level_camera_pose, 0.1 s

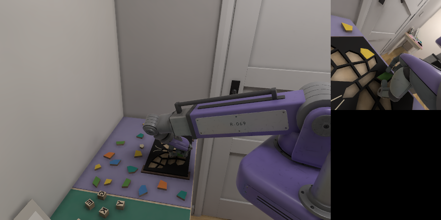R 83 635 753, 7 100 5, 98 -8 17, 7, tips 17 27 105, 19 66 105, 7 32 70, -8 28 64, -17 31 56. Base. Camera 650, 1 47 88, 100 -2 0
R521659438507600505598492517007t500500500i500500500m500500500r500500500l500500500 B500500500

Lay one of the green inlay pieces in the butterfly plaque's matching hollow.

R521659438507600505598492517000t500504498i501493497r500500499l501500501
